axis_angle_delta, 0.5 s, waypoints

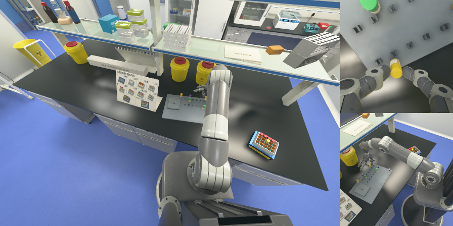R 745 -233 62, 4 4 -100, 67 74 6, 19, tips 0 -22 176, 30 125 156, 0 20 178, -30 126 156. Base. Camera 11 154 892, 55 -2 -83, -4 -100 0

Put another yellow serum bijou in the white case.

position: -0.5 -0.3 4.5; gripper: 0.2; thumb: 0.0 0.9 -0.3; index: 0.0 -1.0 0.8; middle: 0.0 -1.5 -0.6; ring: 0.0 -1.0 0.8
base: 0.0 0.0 0.0
